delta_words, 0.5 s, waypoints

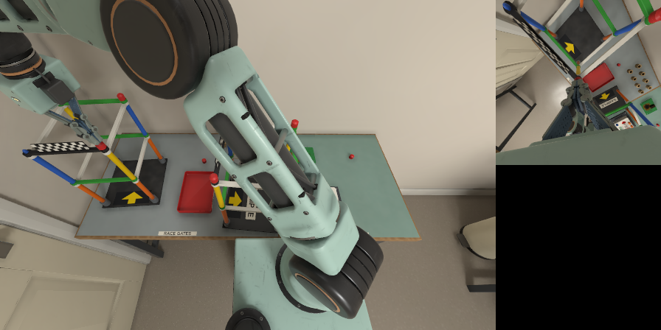R -393 388 333, 0 100 0, 39 0 92, 0. Base. Head 0 57. Camera 807, 0 84 54, 100 0 0

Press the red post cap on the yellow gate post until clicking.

R down 12 E500499
